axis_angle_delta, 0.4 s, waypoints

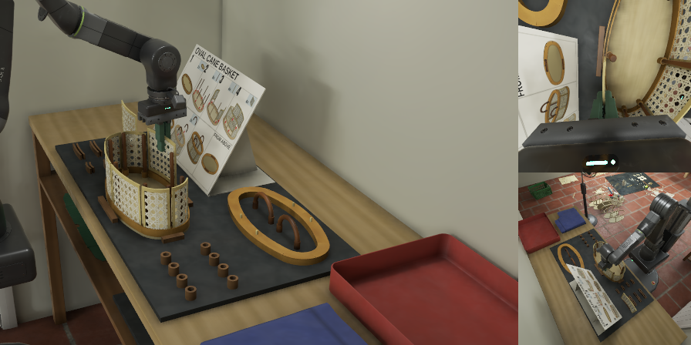R 519 -37 126, 0 0 -100, -99 -17 0, 2. Base. Camera -58 -1510 824, 45 78 -44, 87 -49 4

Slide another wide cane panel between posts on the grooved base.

position: 0.0 0.0 -1.1; gripper: 0.0
base: 0.0 0.0 0.0
